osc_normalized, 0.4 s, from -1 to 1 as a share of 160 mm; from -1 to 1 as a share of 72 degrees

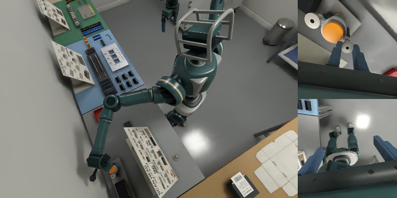R 324 -139 1352, 0 0 -100, 0 -100 0, 110. L 99 733 1029, 0 0 -100, 99 11 0, 24. Base. Camera -155 575 2004, 32 -31 -90, -76 -65 -5

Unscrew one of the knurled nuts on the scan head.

[0.000, 0.000, 0.000, 0.000, 0.000, 0.000, -1.00, 0.000, 0.000, 0.003, -0.001, -0.001, -0.704, 0.38, 0.000, 0.000, 0.000]
